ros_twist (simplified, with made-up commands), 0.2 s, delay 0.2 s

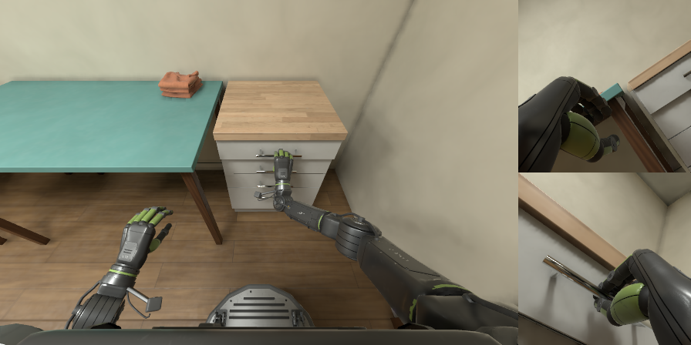R 673 -79 699, 99 0 -14, 14 0 99, 0, tips 14 39 123, 21 48 125, 5 47 122, -13 47 122, -29 53 110. L 335 271 739, 83 -15 -54, -53 10 -84, 29, tips 15 -25 124, 21 -69 125, 4 -68 125, -12 -69 122, -27 -71 109. Base. Head 0 48. Camera 98 1 1210, 67 0 -74, 0 -100 0

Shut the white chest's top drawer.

right_twist: {linear: {x: 0.019, y: 0.000, z: 0.000}, angular: {x: 0.00, y: 0.00, z: 0.00}}
right_gripper: {position: 0.000}
right_thumb: {thumb_x: 0.000, thumb_y: 0.000, thumb_z: 0.000}
right_index: {index_x: 0.000, index_y: 0.000, index_z: 0.000}
right_middle: {middle_x: 0.000, middle_y: 0.000, middle_z: 0.000}
right_ring: {ring_x: 0.000, ring_y: 0.000, ring_z: 0.000}
right_little: {little_x: 0.000, little_y: 0.000, little_z: 0.000}
left_twist: {linear: {x: 0.000, y: 0.000, z: 0.000}, angular: {x: 0.00, y: 0.00, z: 0.00}}
left_gripper: {position: 0.029}
left_thumb: {thumb_x: 0.000, thumb_y: 0.000, thumb_z: 0.000}
left_index: {index_x: 0.000, index_y: 0.000, index_z: 0.000}
left_middle: {middle_x: 0.000, middle_y: 0.000, middle_z: 0.000}
left_ring: {ring_x: 0.000, ring_y: 0.000, ring_z: 0.000}
left_little: {little_x: 0.000, little_y: 0.000, little_z: 0.000}
cmd_vel: {linear: {x: 0.000, y: 0.000}, angular: {z: 0.00}}
head: {pan: 0.00, tilt: 0.00}
